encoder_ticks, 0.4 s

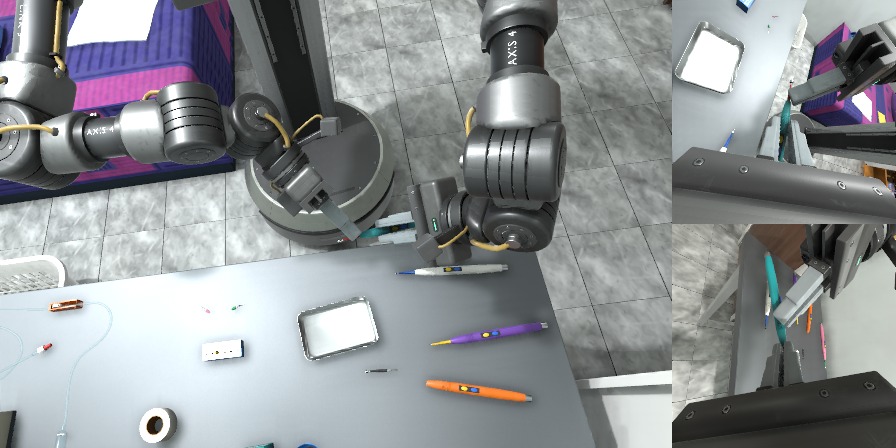R joints 72 23 -81 109 -44 -49 -144, 600 9 112, 67 47 -58, 62 8 78, 3. L joints 92 4 -117 36 -67 69 -133, 615 61 110, -36 -63 -69, -90 5 43, 12. Torso joints 699. Camera 838 -17 699, -40 1 -92, 26 96 -10
2869,2307,1124,3289,1544,1485,415,3,3098,2093,718,2455,1290,2835,540,12,699

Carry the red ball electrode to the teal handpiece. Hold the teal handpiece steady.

2868,2309,1124,3289,1546,1487,412,25,3099,2094,716,2455,1290,2837,539,0,699
